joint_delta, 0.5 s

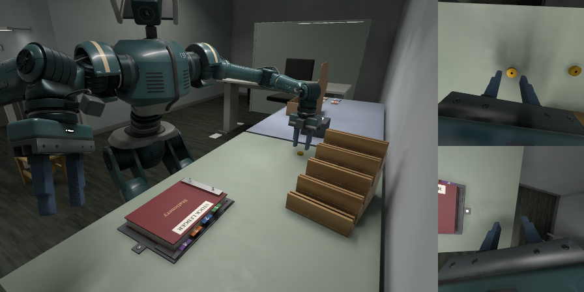R joints 60 79 -47 110 -112 89 -9, 467 -446 184, 40 -20 -90, 51 -77 39, 46. L joints 66 63 -70 95 -101 88 120, 467 362 43, 0 -1 -100, 100 1 0, 38. Torso joints 326. Base. Camera 849 -502 410, -64 66 -39, 72 70 1

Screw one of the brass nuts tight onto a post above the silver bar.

L473490489482482464493501 B500500500
